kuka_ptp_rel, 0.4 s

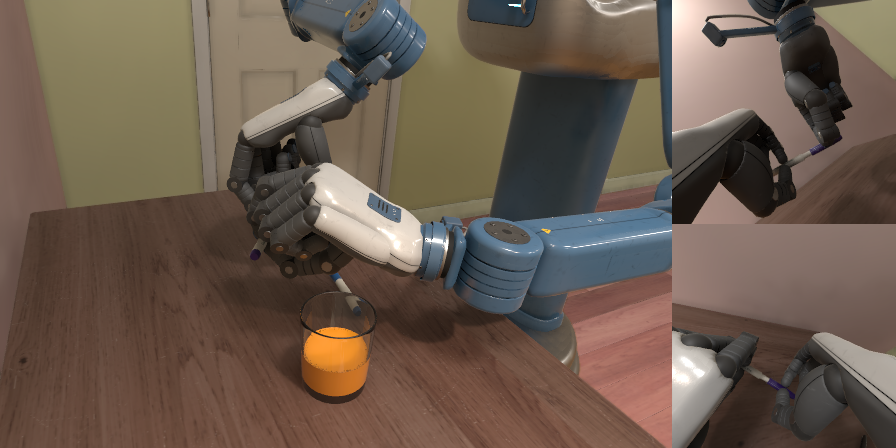R joints 68 -4 -87 77 30 -96 116, 746 217 100, 9 14 -99, 83 -56 0, 0, tips 25 52 154, 26 78 157, 9 64 89, -14 61 80, -31 59 73. L joints 8 29 -5 88 -58 34 92, 803 288 110, 66 -54 -53, -44 30 -85, 0, tips 24 -52 155, 26 -77 157, 9 -64 89, -14 -60 80, -31 -60 73. Torso joints 379. Camera 983 772 394, -46 -77 -44, -87 49 6

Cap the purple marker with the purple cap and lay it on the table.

R: PTP_REL {A1 -0.42, A2 0.90, A3 -0.12, A4 1.17, A5 -1.35, A6 1.57, A7 1.00}
R: SET_thumb({thumb_x 0.2, thumb_y 4.7, thumb_z -1.6})
R: SET_index({index_x 1.8, index_y -5.1, index_z -3.1})
R: SET_middle({middle_x 0.0, middle_y -1.0, middle_z 2.1})
R: SET_ring({ring_x -0.6, ring_y -0.9, ring_z 0.5})
R: SET_little({little_x 0.5, little_y 0.0, little_z 1.0})
L: SET_thumb({thumb_x 1.0, thumb_y -4.7, thumb_z -2.5})
L: SET_index({index_x 0.9, index_y 4.8, index_z -2.7})
L: SET_middle({middle_x 0.0, middle_y 0.0, middle_z 1.1})
L: SET_ring({ring_x 0.2, ring_y 0.3, ring_z 1.5})
L: SET_little({little_x -0.7, little_y 1.0, little_z 1.0})
